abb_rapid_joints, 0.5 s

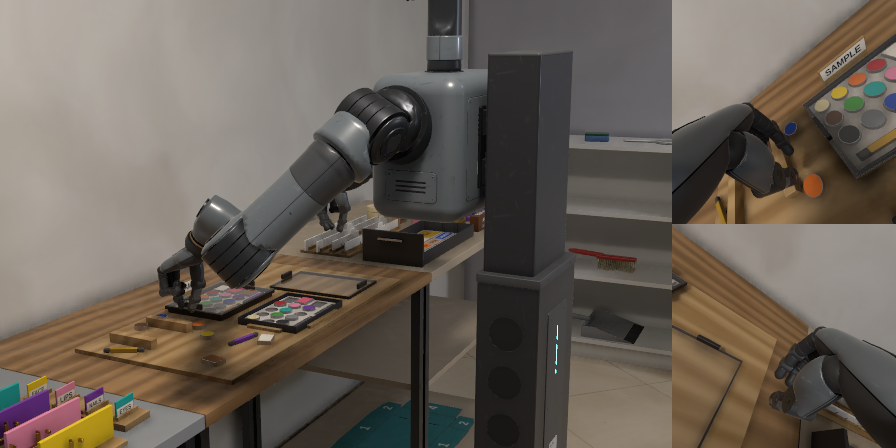R joints -9 57 -5 121 34 -63 35, 511 -386 131, 1 -1 -100, 100 -9 1, 16, tips 17 30 124, 25 63 124, 6 63 124, -13 40 67. L joints 29 44 -56 107 13 -69 69, 566 125 61, 0 0 -100, -100 -4 0, 6, tips 17 -31 123, 25 -63 125, 6 -44 75, -13 -40 66. Torso joints 670. Base. Camera -609 1496 611, 50 -84 -21, -86 -51 -1
T_ROB_R: MoveAbsJ [-8.6,56.8,-5.3,120.6,34.0,-63.2,35.0], vmax, fine, tool0;
T_ROB_R: g_MoveTo 16.1;
T_ROB_R: Set_thumb [16.8,30.5,123.8];
T_ROB_R: Set_index [25.0,63.3,124.3];
T_ROB_R: Set_middle [5.6,62.7,124.2];
T_ROB_R: Set_ring [-13.1,40.2,66.7];
T_ROB_L: MoveAbsJ [28.5,43.9,-56.2,107.2,13.2,-69.0,69.3], vmax, fine, tool0;
T_ROB_L: g_MoveTo 6.0;
T_ROB_L: Set_thumb [16.9,-30.8,123.4];
T_ROB_L: Set_index [24.9,-62.5,124.8];
T_ROB_L: Set_middle [5.6,-44.0,74.5];
T_ROB_L: Set_ring [-13.1,-40.5,66.5];
Set_torso [670.2];
Set_base [0.0,0.0,0.0];

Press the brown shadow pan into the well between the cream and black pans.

T_ROB_R: MoveAbsJ [-8.7,56.9,-5.1,120.7,34.1,-63.3,35.0], vmax, fine, tool0;
T_ROB_R: Set_thumb [16.9,30.5,123.8];
T_ROB_R: Set_index [24.9,63.4,124.3];
T_ROB_R: Set_middle [5.6,62.8,124.1];
T_ROB_R: Set_ring [-13.1,40.1,66.1];
T_ROB_L: MoveAbsJ [34.0,43.7,-54.2,91.8,21.2,-58.2,61.5], vmax, fine, tool0;
T_ROB_L: g_MoveTo 5.9;
T_ROB_L: Set_thumb [16.7,-30.4,123.7];
T_ROB_L: Set_index [24.4,-62.4,125.0];
T_ROB_L: Set_middle [5.6,-44.0,74.7];
T_ROB_L: Set_ring [-13.3,-40.2,66.5];
Set_torso [669.2];
Set_base [0.1,0.0,0.0];
